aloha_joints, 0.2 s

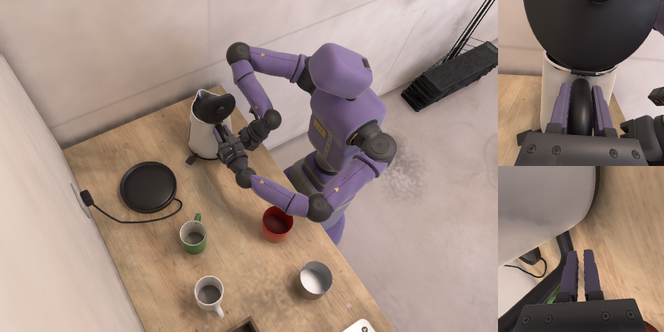R joints 114 42 -114 138 60 -89 33, 345 -132 76, 48 -21 -85, -78 35 -53, 7. L joints 84 17 -86 80 -9 32 -95, 396 -158 180, -9 -100 0, -100 9 0, 24. Torso joints 276. Camera 757 451 1240, -31 -38 -87, -85 52 8
[1.459, 0.289, -1.503, 1.393, -0.165, 0.559, -1.657, 0.35, 1.981, 0.732, -1.996, 2.417, 1.045, -1.551, 0.582, 0.10, 0.276]

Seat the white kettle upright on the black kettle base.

[1.460, 0.285, -1.503, 1.387, -0.165, 0.577, -1.657, 0.00, 1.981, 0.732, -1.996, 2.417, 1.044, -1.551, 0.583, 0.01, 0.276]
